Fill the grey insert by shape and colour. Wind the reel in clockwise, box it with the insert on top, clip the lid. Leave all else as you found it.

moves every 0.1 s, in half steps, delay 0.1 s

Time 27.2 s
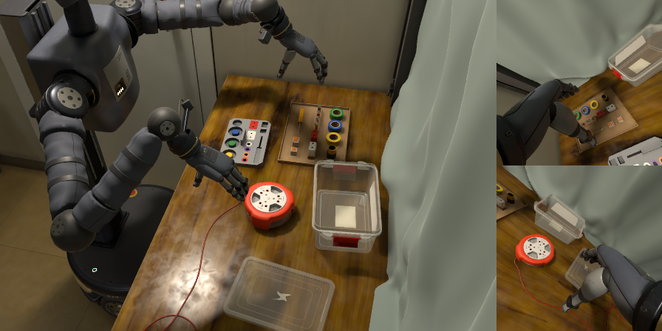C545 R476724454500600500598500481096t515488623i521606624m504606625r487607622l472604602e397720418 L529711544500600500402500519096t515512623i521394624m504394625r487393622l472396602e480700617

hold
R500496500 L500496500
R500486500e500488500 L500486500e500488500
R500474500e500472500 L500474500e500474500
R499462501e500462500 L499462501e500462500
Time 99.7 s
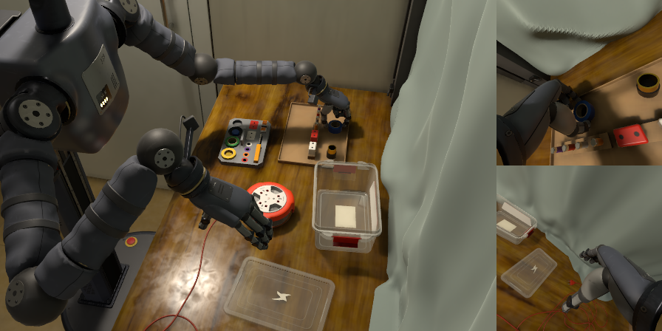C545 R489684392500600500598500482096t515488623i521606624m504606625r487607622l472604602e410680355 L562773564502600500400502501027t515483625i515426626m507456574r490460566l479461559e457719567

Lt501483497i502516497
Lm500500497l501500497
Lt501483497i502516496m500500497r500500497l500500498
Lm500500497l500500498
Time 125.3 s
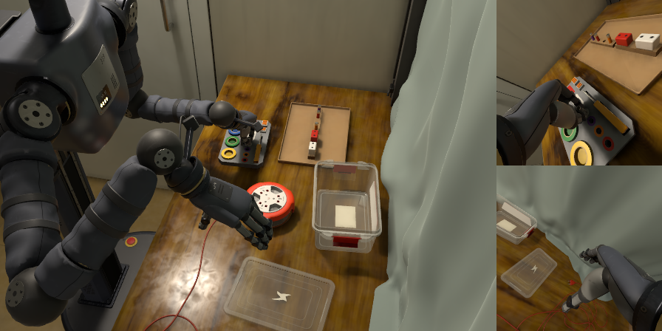C545 R489684392500600500598500482096t515488623i521606624m504606625r487607622l472604602e410680355 L491771545503600506455506411001t515465625i516443626m506455563r490457556l478458551e404738552

Lt500506500i499493500m500500502r500501502l500501501
Lt500504500i499495500m500499504r500503503l501503503
Li499497499m500500505r500502506l500501504
Lm500502507r500501504l500501503
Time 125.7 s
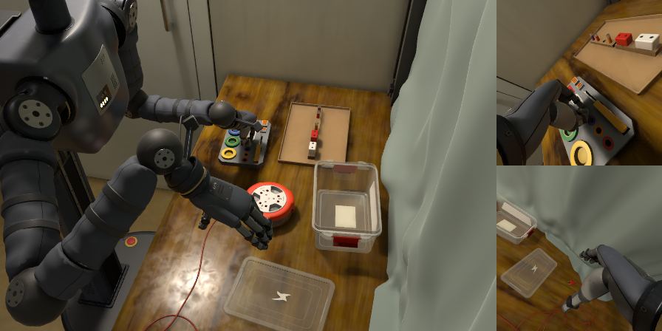C545 R489684391500600500598500482096t515488623i521606624m504606625r487607622l472604602e410680355 L490771545503600506455506411009t515470625i516436626m506455565r490459557l478459552e404738552

L499496501t500502500i500499500r500500503l500501506
L499482501i500499500m500501504r500500502
L503466503500502500500m500500502r500500502l501500504
L519454512500506500500m500500502r500500502
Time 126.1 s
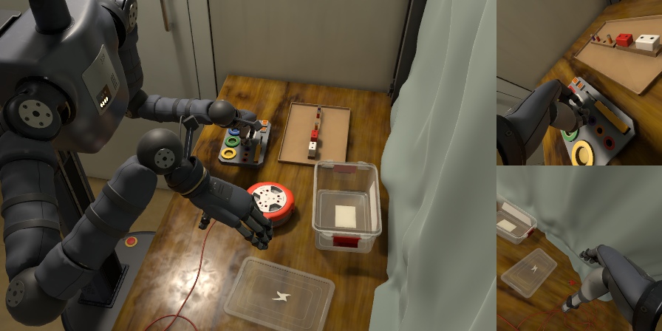C545 R489684392500600500598500482096t515488623i521606624m504606625r487607622l472604602e410680355 L490770545503600505455506411011t515471625i515435626m507457572r490460562l478461558e404738552

L539452525500514500500r500500502
L560470541500522500500r500500502
L576490553500526500500r500500502
L584500557500528500500e550484556
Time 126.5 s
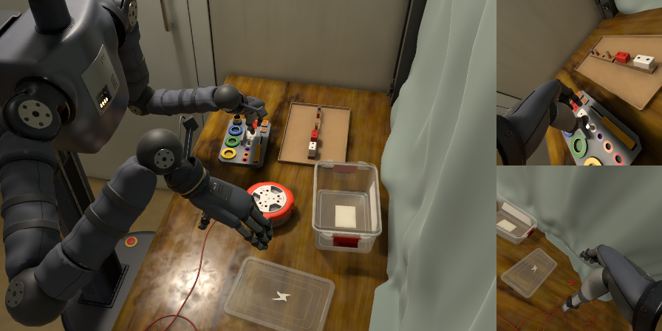C545 R489684391500600500598500482096t515488623i521606624m504606625r487607622l472604602e410680355 L498761550503600505446506416011t515472625i515435625m507457574r490460565l479461560e411738556

L584500557500530500500
L584500557499530499500
L584500557499530499500
L585500555499530499500
